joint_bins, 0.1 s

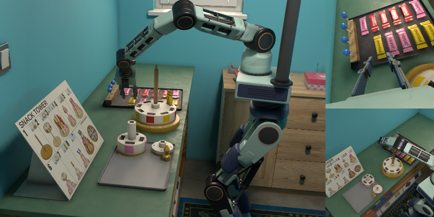R joints -34 68 -36 78 -2 43 -80, 629 -26 835, 11 -55 -83, -98 -18 -1, 45. Torso joints 398. Base. Camera 28 1681 1518, 22 -90 -39, -97 -25 2

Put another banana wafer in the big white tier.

128 128 128 128 128 128 128 84 128 129 121 128
